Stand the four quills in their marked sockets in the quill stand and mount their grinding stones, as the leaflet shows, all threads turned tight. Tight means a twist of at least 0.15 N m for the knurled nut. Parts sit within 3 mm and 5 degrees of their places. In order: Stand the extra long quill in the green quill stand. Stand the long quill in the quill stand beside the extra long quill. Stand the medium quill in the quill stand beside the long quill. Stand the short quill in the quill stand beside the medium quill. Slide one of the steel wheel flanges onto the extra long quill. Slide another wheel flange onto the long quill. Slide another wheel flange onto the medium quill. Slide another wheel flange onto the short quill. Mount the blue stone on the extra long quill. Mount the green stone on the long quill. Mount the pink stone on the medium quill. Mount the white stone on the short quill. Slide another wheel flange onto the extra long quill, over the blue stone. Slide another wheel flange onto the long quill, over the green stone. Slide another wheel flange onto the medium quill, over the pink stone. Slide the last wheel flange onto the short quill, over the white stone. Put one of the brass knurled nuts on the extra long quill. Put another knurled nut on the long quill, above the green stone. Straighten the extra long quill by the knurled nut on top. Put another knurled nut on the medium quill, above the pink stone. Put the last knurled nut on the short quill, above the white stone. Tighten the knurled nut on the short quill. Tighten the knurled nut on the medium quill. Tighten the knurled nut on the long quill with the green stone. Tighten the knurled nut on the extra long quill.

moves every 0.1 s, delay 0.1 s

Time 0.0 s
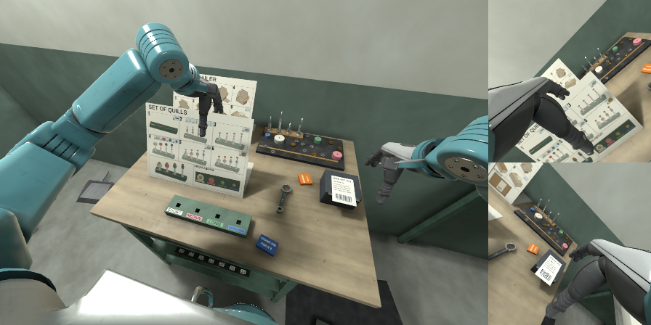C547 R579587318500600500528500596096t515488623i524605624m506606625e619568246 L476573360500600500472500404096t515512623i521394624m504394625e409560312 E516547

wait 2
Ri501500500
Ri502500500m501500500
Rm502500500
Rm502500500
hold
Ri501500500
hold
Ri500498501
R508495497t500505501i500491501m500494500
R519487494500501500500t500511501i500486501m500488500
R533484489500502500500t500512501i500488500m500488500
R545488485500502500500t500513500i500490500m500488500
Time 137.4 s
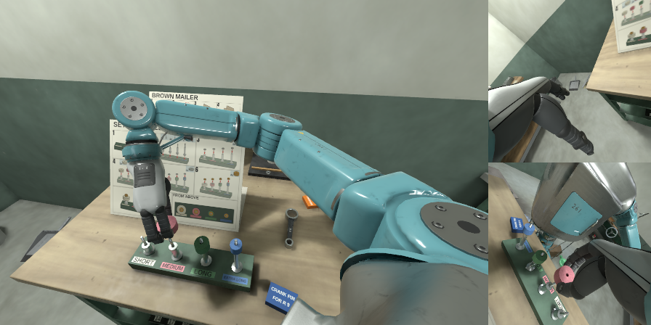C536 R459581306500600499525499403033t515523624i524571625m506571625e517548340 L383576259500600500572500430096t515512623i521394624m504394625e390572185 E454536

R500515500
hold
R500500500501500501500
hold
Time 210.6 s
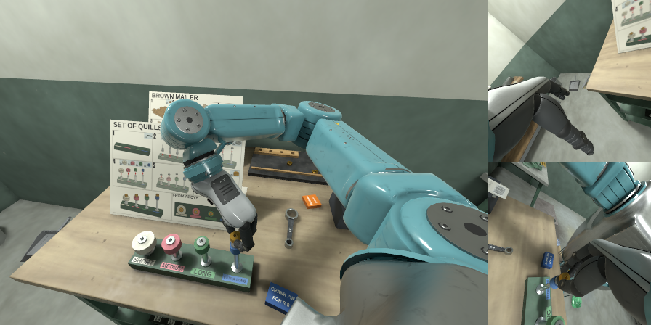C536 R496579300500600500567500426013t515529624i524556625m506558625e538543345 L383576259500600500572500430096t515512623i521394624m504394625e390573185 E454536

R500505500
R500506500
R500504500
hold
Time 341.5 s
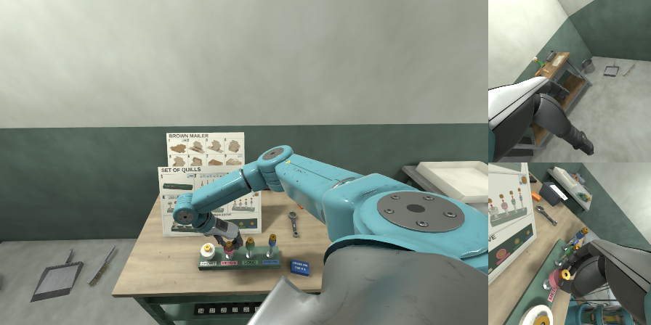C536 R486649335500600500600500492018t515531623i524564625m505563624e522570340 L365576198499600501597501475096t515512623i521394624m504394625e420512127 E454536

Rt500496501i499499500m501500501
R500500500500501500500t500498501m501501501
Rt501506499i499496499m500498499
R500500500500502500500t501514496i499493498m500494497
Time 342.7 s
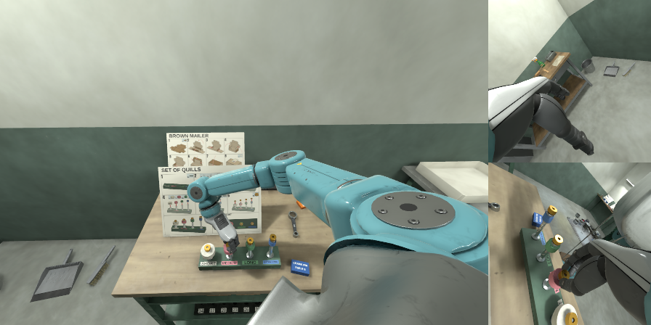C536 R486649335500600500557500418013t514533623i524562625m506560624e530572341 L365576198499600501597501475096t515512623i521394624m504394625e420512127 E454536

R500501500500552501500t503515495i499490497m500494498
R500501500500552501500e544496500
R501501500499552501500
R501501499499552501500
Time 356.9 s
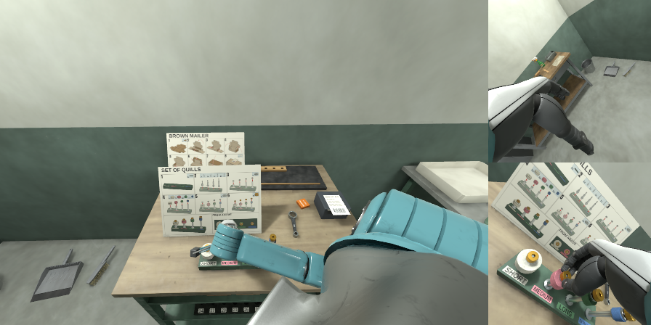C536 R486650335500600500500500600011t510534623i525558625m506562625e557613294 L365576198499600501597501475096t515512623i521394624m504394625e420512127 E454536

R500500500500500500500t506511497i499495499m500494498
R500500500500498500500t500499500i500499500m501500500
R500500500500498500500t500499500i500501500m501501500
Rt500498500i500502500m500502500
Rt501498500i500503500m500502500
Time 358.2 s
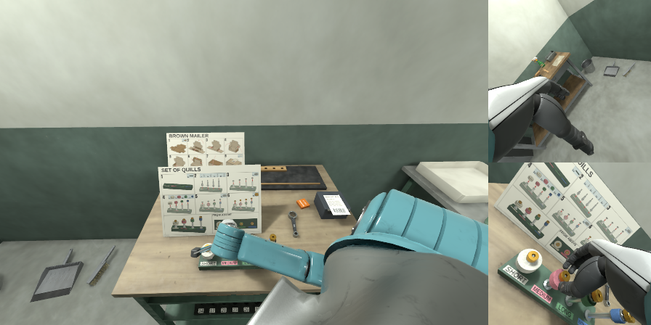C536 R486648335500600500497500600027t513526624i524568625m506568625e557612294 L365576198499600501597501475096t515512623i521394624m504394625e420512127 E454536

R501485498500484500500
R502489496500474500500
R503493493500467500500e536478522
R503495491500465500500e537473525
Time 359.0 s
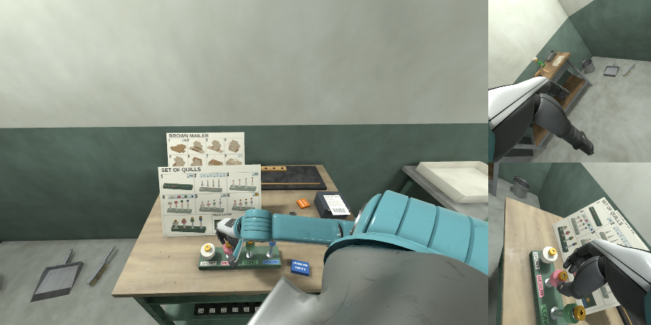C536 R488641330500600500422500563030t515525624i524569625m506569625e580593312 L365576198499600501597501475096t515512623i521394624m504394625e420512127 E454536

R503499490500465500500
R503499491500464500500
R503499491499464500500
R504498491499465501500
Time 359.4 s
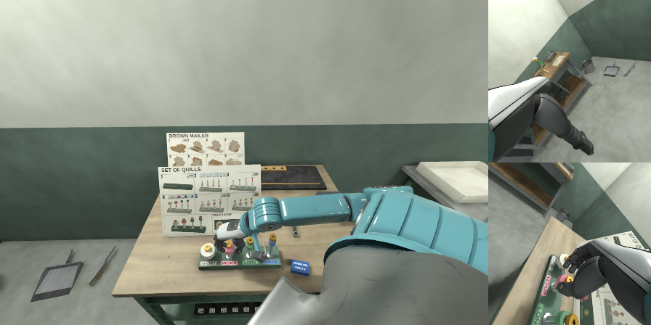C536 R489641326501600501402500522030t515525624i524569625m506569625e583582320 L365576198499600501597501475096t515512623i521394624m504394625e420512127 E454536

R503498491499466501500
R503499491499465500500
R503499491500465500500
R503499491500465500500
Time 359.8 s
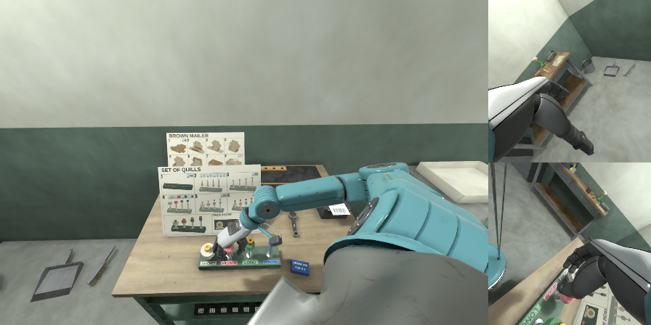C536 R490640321500600500406500465030t515525624i524569625m506569625e580572329 L365576198499600501597501475096t515512623i521394624m504394625e420512127 E454536

R503499491499465500500
R503499491499465500500
R503499490500465500500
R503499490500464500500
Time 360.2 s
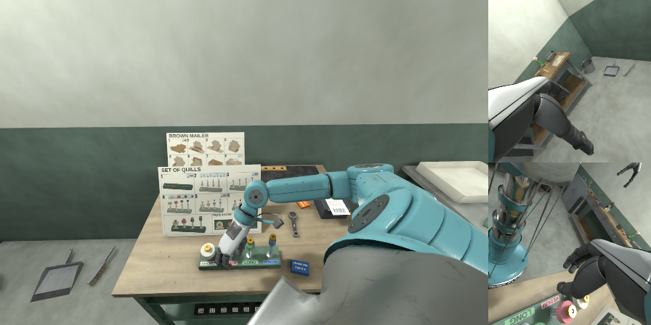C536 R492640317500600500436500423030t515525624i524569625m506569625e573576331 L365576198499600501597501475096t515512623i521394624m504394625e420512127 E454536

R503498491500464500500
R504498491500465500500
R505498491500466500500
R505498492500465499500
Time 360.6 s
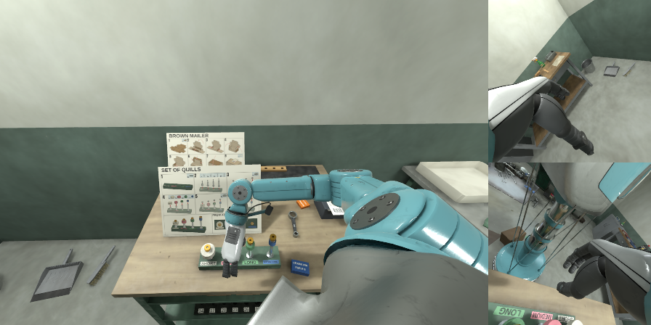C536 R493639314499600500476499403030t515525624i524569625m506569625e566579333 L365576198499600501597501475096t515512623i521394624m504394625e420512127 E454536

R506498494501465499500
R507497496501465500500
R508497499500466500500
R508497503500466499500
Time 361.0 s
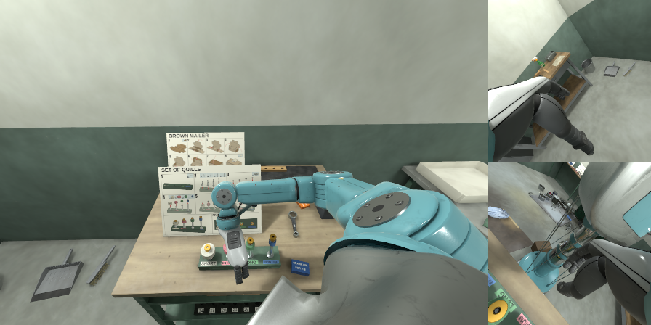C536 R496638312499600500534500406030t515525624i524569625m506569625e554583334 L365576198499600501597501475096t515512623i521394624m504394625e420512127 E454536

R507497506500465499500e479494507
R505497508500465500500e479485512
R506497515500474500500e486478514
R508497524500487500500e497476513
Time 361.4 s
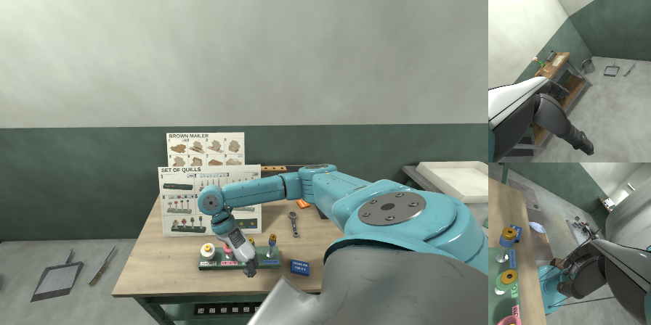C536 R499637316500600500573500432030t515525624i524569625m506569625e547577339 L365577198499600501597501475096t515512623i521394624m504394625e420512127 E454536

R511496536500496500500e505474512
R513496545500499500500e509479508
R512502541
R508511528
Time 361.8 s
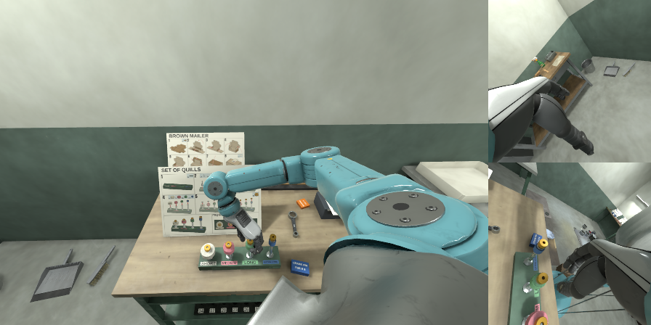C536 R503636330500600499576500435030t515525624i524569625m506569625e549570342 L365577198499600501597501475096t515512623i521394624m504394625e420512127 E454536

R504512514
R501506505501500500500
hold
hold
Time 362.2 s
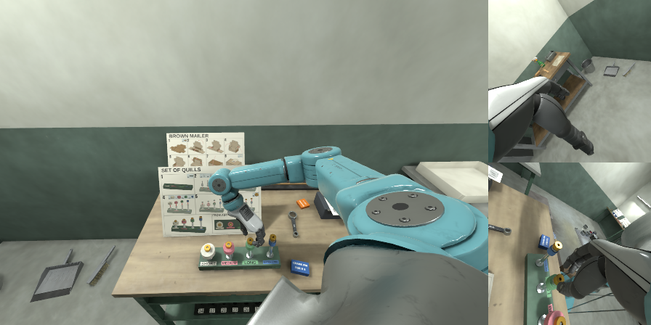C536 R505639336500600500576500435030t515525624i524569625m506569625e549570342 L365577198499600501597501475096t515512623i521394624m504394625e420512127 E454536

R500506499t501501500
R500512500i500501500
R500512500t501507499i499498500m500497499
R499509500t500501500i500499500m500498500
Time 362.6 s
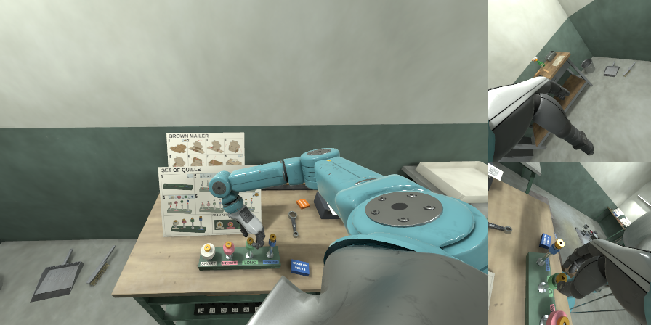C536 R505643336500600500576500434027t515527624i524569625m506568625e549571341 L365577198499600501597501475096t515512623i521394624m504394625e420512127 E454536

R499506500m500499500
Rt500509498i500496499m500496499
Rt502520494i499491498m500491497
Rt503526491i498488497m499488496
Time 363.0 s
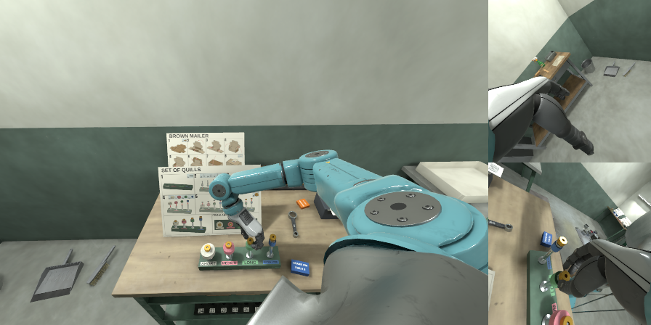C536 R505644336500600500576500434015t516534622i524565624m506564624e548572341 L365577198499600501597501475096t515512623i521394624m504394625e420512127 E454536

Rt501516494i499492498m499492497
Rt500508498i499494499m500495499
hold
Rt501510497m500495498
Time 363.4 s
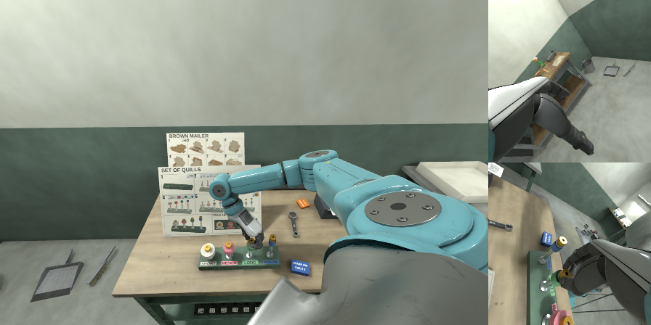C536 R505644336500600500576500434014t516535623i523564625m506563624e548572341 L365577198499600501597501475096t515512623i521394624m504394625e420512127 E454536

R500500500500501500500t501513496i499492498m500493498
R500500500500503500500
R500500500500507500500
R500500500500524500500t501514495m499493497
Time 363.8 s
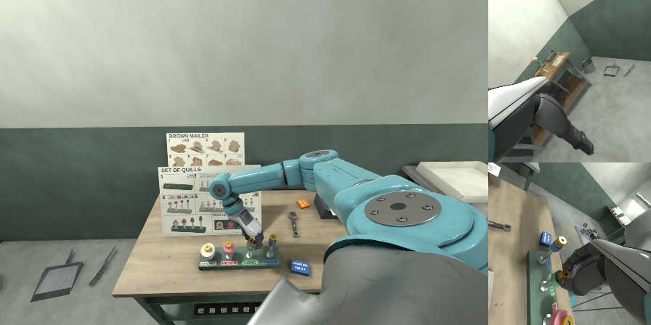C536 R505644336500600500572500431014t515534623i524563625m507563625e549572341 L365577198499600501597501475096t515512623i521394624m504394625e420512127 E454536

R500500499500543500500
R501500500500553500500
R501500500500555500500e535490496
R500500500500555500500
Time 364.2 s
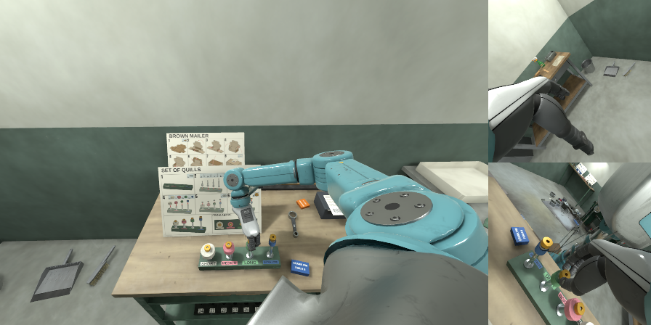C536 R505644336500600500510500401014t515534623i524563625m506562624e560570340 L365577198499600501597501475096t515512623i521394624m504394625e420512127 E454536

R500500500499554501500
R500500500500554501500
R501500500500555501500
R501500500500555501500
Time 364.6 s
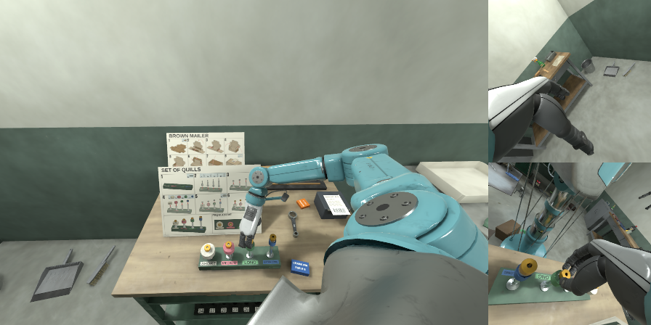C536 R505644336501600500444501417014t515534623i524563625m506562624e572565337 L365576198499600501597501475096t515512623i521394624m504394625e420512127 E454536

R501500500500552500500
R500500499500541501500
R499500499500529501500
R499500499500523501500
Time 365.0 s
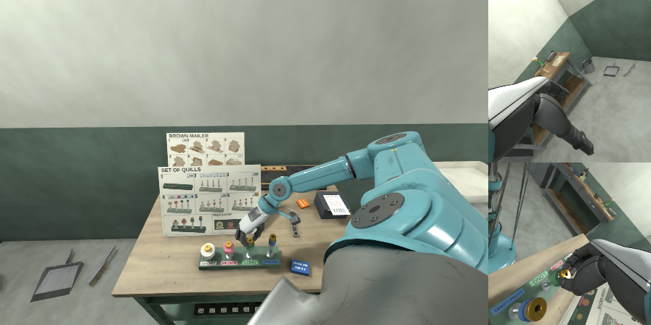C536 R505644336500600500404501470014t515534623i524563625m506562624e584556333 L365576198499600501597501475096t515512623i521394624m504394625e420512127 E454536

R500500499500522500500
R500500499500522500500t502509498i499495499m500496499
R500500499499521500500
R500500499499521500500
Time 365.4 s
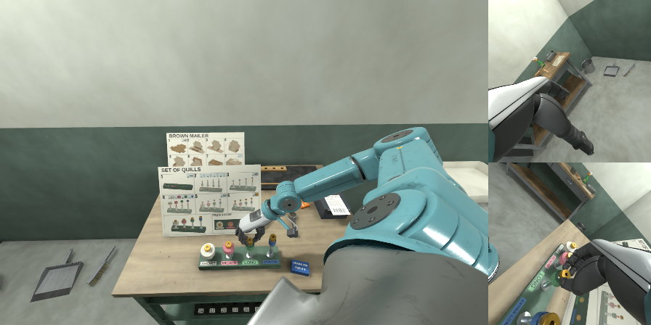C536 R505644336501600500400501502014t515534623i523563625m506562624e586553331 L365576198499600501597501475096t515512623i521394624m504394625e420512127 E454536

R500501500500521500500
R500500501501521500500t502511496m500495498
R499500501500522500500t502514495i499493498m500494497
R499501500500532500500t502515495m500493497
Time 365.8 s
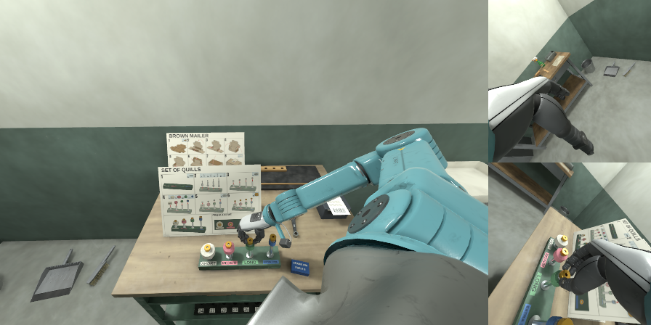C536 R505644336501600500407501536014t515534623i523563625m506562624e587554330 L365576198499600501597501475096t515512623i521394624m504394625e420512127 E454536

R499500500500544501500t502515495i499492497m500492497
R499500501501551501500m500493498
R500500501501554500500i499492498e482543497
R500500500500555499500
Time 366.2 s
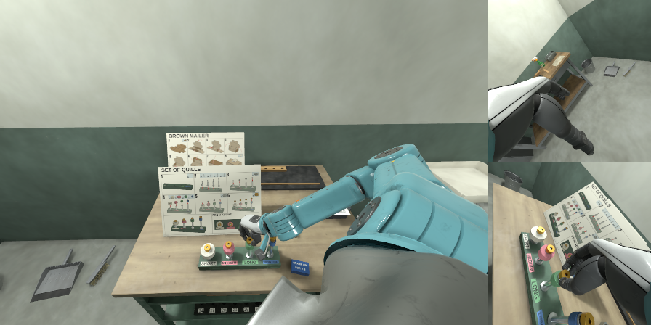C536 R505644336499600500452500588014t515534623i523563625m506562625e583567329 L365576198499600501597501475096t515512623i521394624m504394625e420512127 E454536

R500500500500555499500
R500500500500555499500
R500501500500554499500e460548487
R499501498499544499500e462524501
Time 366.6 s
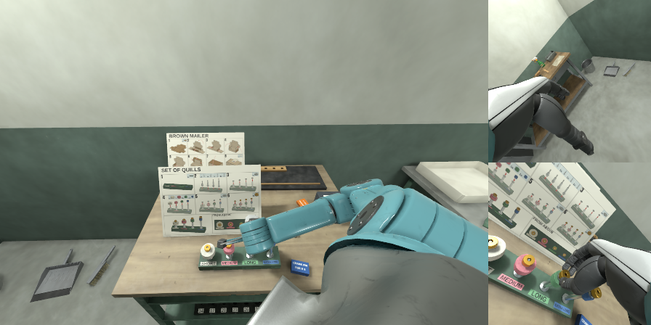C536 R505644336499600500529500596014t515534623i524563625m506562625e570588325 L365577198499600501597501475096t515512623i521394624m504394625e420512127 E454536

R498501498499531499500e465492522
R499501500500523499500e469475531
R501500501500521499500e474475526
R502500501499521499500e478482518
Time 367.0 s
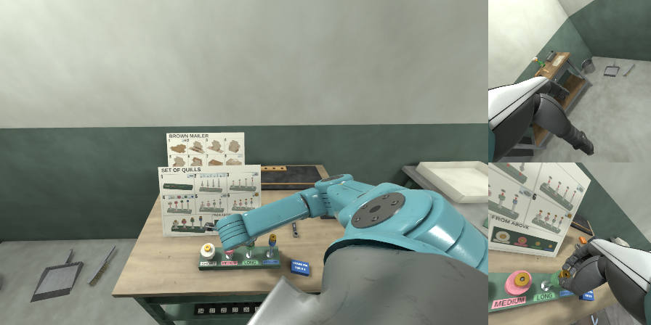C536 R505644336499600501564500577014t515534623i524563625m506562625e557582334 L365577198499600501597501475096t515512623i521394624m504394625e420512127 E454536

R501500501499517499500e484488511
R500500500499509499500
hold
hold
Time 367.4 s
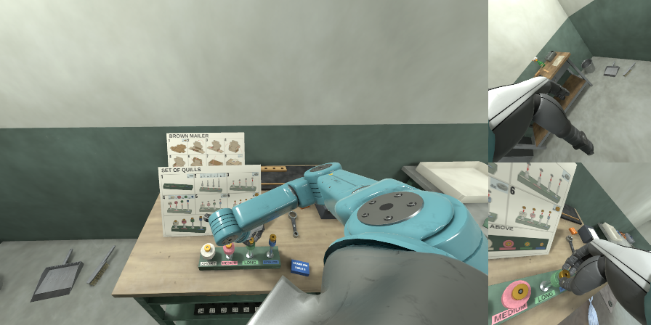C536 R505644336500600500575500566014t515534623i524563625m506562625e553580337 L365577198499600501597501475096t515512623i521394624m504394625e420512127 E454536

R500500500500499500500t501512496i499493498m500494498
R500500500500497500500t501505499i500497499m500498499
R500500500500493500500t500499500i500501500m500501500
R500500500500486500500t500499500
R500501500500469500500t500499500i500502500m500502500
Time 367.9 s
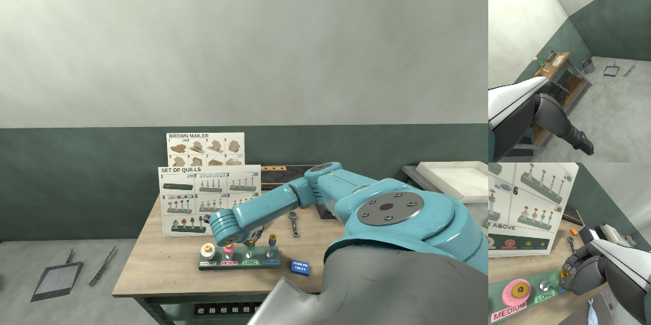C536 R505644336500600500570500571016t516532624i524564625m506563625e554579337 L365577198499600501597501475096t515512623i521394624m504394625e420512127 E454536

R500501501500453500500
R501500500500446500500e534473504
R501500500499444500500i500499500
R500499500499444501500t499500499
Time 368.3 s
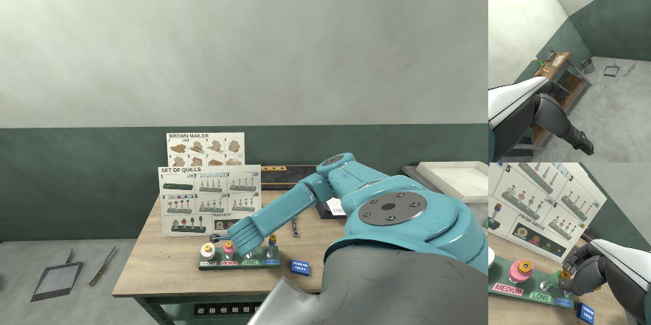C536 R505644336500600500510500599019t516531624i524566625m506565625e566569338 L365576198499600501597501475096t515512623i521394624m504394625e420512127 E454536

R500499500500444501500
R500500499500443501500
R501500500500444500500
R501499501500452501500
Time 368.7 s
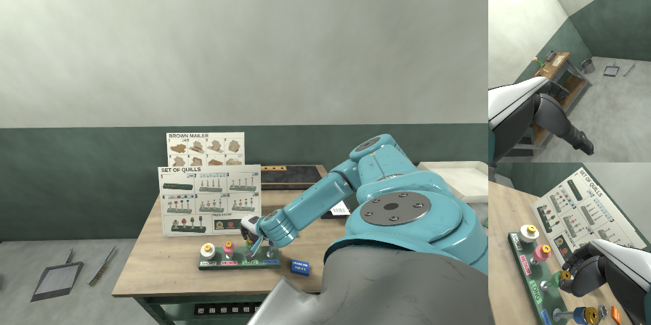C536 R505645336501600500434500575019t515531623i524564625m506565625e582555334 L365576198499600501597501475096t515512623i521394624m504394625e420512127 E454536

R501499501499461501500t500501500
R501500500499466500500
R500500501499471500500
R499500501500477501500
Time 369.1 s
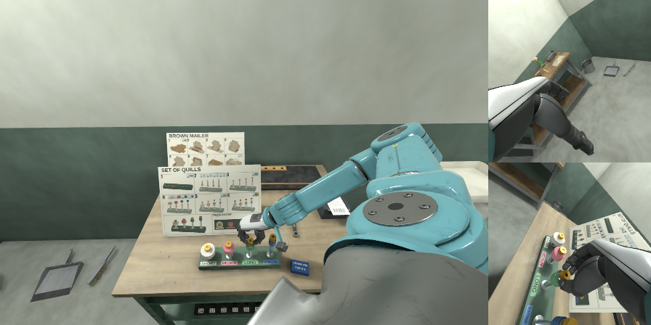C536 R505644336501600500404501527018t515532623i524564625m506565625e585551333 L365576198499600501597501475096t515512623i521394624m504394625e420512127 E454536

R499500501500480501500
R500500500500481500500e493496506
R500500500500482500500
R499500501500482500500t500500501
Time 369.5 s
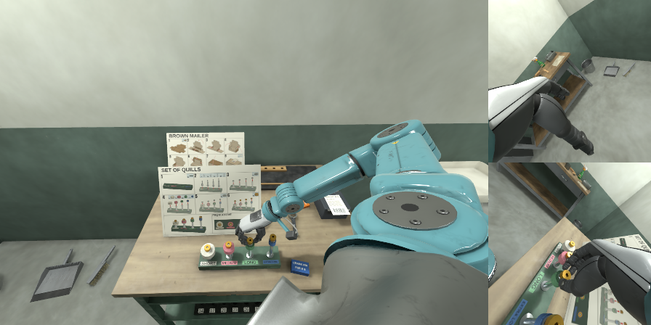C536 R505644336500600500400500498018t515531623i524564625m506565625e583549334 L365576198499600501597501475096t515512623i521394624m504394625e420512127 E454536

R500500500500479500500
R500500500500475500500
R499500499500473500500t500501500e492508504
R499499499500472500500
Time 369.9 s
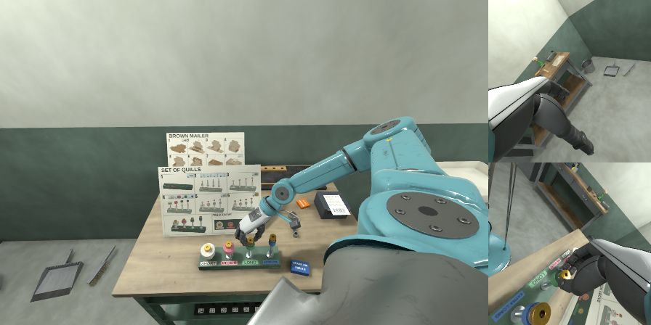C536 R505644336500600500406500466019t515531624i524564625m506565625e580551336 L365576198499600501597501475096t515512623i521394624m504394625e420512127 E454536

R500500499499466500500
R499500500500455500500t500500499
R499500500500447500500
R500500501500444500500t500501499
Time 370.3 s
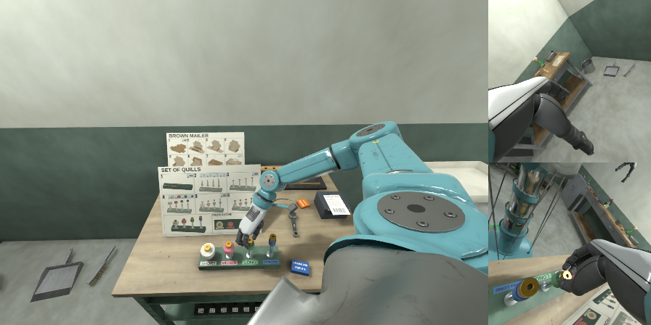C536 R505644336500600500439500421019t515531624i524564625m506565625e569555341 L365576198499600501597501475096t515512623i521394624m504394625e420512127 E454536

R500500501500443500500e456508513
R500500500501443499500
R500500500501444499500
R500501501501444499500
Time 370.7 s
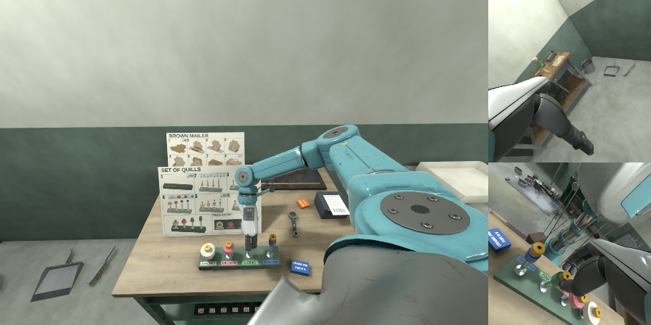C536 R505644336499600499507499400018t516531623i524564625m506565625e556558344 L365576198499600501597501475096t515512623i521394624m504394625e420512127 E454536

R500501501501443499500e463499504
R500500501501443500500t499500500
R500500501501443500500
R500501500502444500500
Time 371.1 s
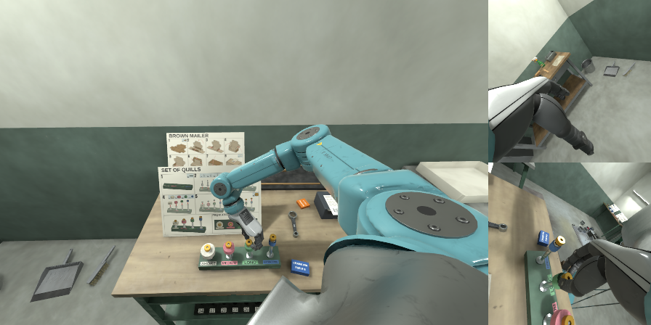C536 R505644336499600499584500446018t515532623i524564625m506565625e540559346 L365576198499600501597501475096t515512623i521394624m504394625e420512127 E454536

R500500500502456500500e486494501
R500500500501478500500
hold
hold
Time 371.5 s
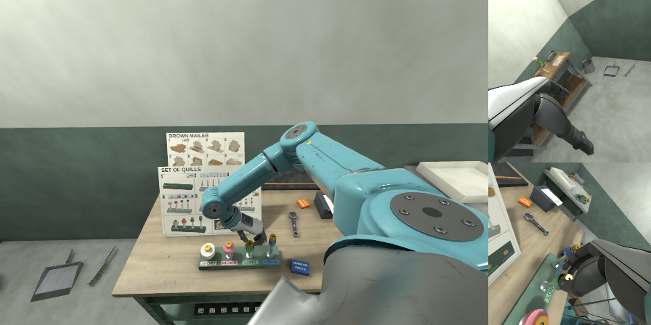C536 R505644336500600500600500493019t515531623i524564625m506565625e536557346 L365576198499600501597501475096t515512623i521394624m504394625e420512127 E454536

R500500500500500500500
R500500500
Rt500501501
Rt500497501i500496500m500496500
R501500500500501500500t500501500i500498500m500499500
R500500500500502500500t501509498i499495499m500495499
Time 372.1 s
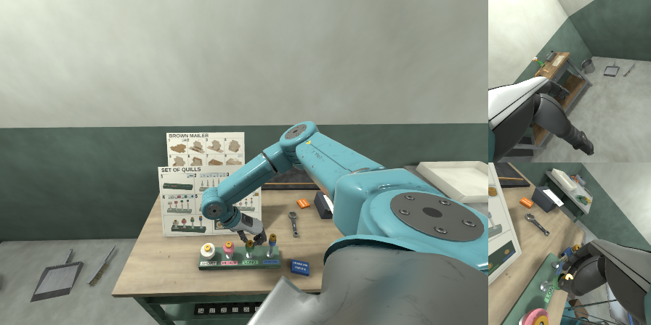C536 R505644336500600500600500493018t515530624i524562625m506563625e536557346 L365576198499600501597501475096t515512623i521394624m504394625e420512127 E454536

R500500500500503500500t501513496i499494498m500495498
R500500500500514500500t500506499i500497499m500497499
R500500500500534500500m500495498
R500500500500548500500
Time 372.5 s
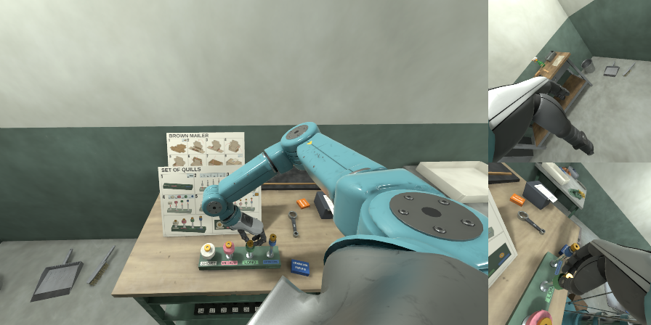C536 R505644336500600500595500469012t516534624i523558624m506563625e538558346 L365576198499600501597501475096t515512623i521394624m504394625e420512127 E454536

R500500500500553500500t500505498
R500500500500553500500t500508498i499499500m500494498e524500499
R500500500500552500500t501509497i499498499m499493497
R500500501500552500500t501511497i499497499m499492497
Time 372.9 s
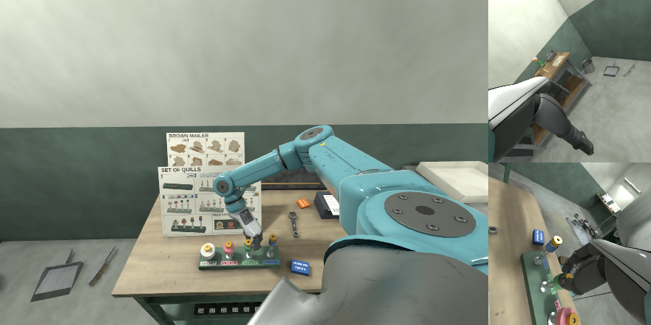C536 R505644336500600500546500411011t516535623i523557624m507563625e548559346 L365576198499600501597501475096t515512623i521394624m504394625e420512127 E454536

R500501500500553501500t501512496i500497499m499491496
R500500500500553501500t500513496i500497499m500490496e539493493
R501500500500552501500t499511496
R500500500500552501500t499511496m500489496
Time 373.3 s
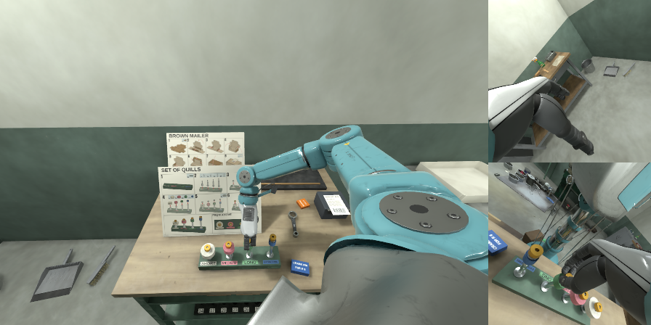C536 R505644336500600500470500405007t517537623i523554622m507563625e564557343 L365576198499600501597501475096t515512623i521394624m504394625e420512127 E454536

R500500500500552500500
R501500500500550500500t499509497i500500501
R501500499500546501500
R501500499500542501500t498508498m499490497
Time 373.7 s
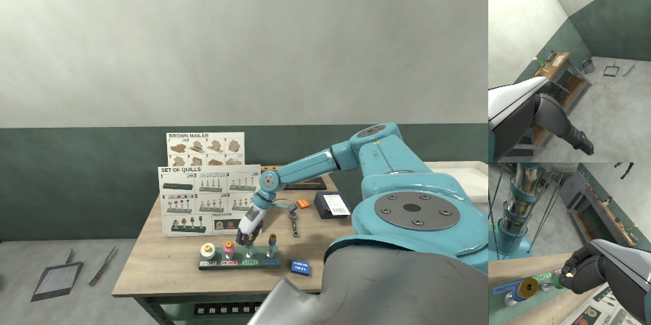C536 R505644336501600500414501449007t517536623i523554623m507563625e578553337 L365576198499600501597501475096t515512623i521394624m504394625e420512127 E454536

R500500499500533501500t498507498i500501500m499493497
R499500499500524501500t498505499i500502501m499494498
R500501499500519500500t498503499i501503501m500495498
R500500499500518500500t498502499i501503501
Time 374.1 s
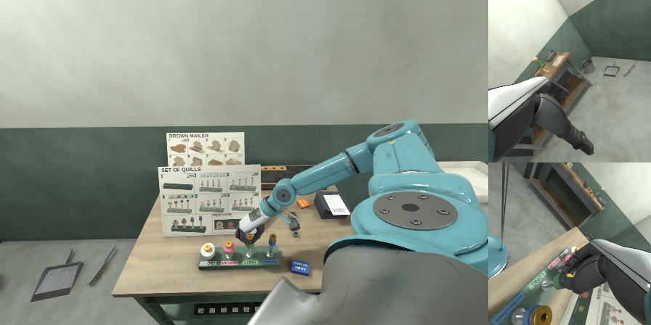C536 R505644336500600500401500484009t516535624i523555624m506562625e583551334 L365576198499600501597501475096t515512623i521394624m504394625e420512127 E454536

R500500499500519500500t498501499m500496498
R500501499500520500500i500502500m500497499
R500501500500521500500t500504499i500501500m500496499
R500500501500522500500t501507499i500499500m500495499
